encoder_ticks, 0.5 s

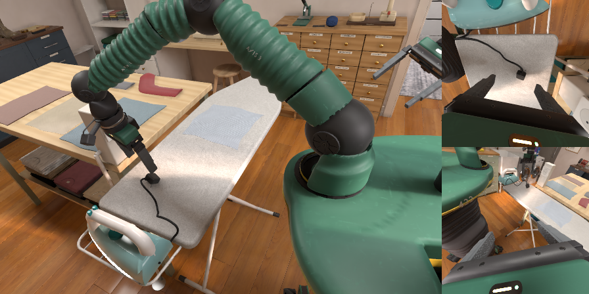R joints 16 31 13 108 44 74 16, 411 -30 1118, -27 77 -58, 76 54 36, 110. L joints 57 49 -36 82 41 66 42, 198 684 1022, 18 -8 -98, 54 84 3, 101. Torso joints 728. Base. Camera -333 318 1505, 76 18 -62, 14 -98 -11
2225,2401,2200,3273,2553,2888,2228,110,2697,2603,1636,2980,2519,2797,2530,101,728,0,0,2048

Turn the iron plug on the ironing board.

2224,2400,2200,3274,2553,2887,2228,110,2420,2602,1524,3130,2437,2548,2729,95,728,0,0,2048
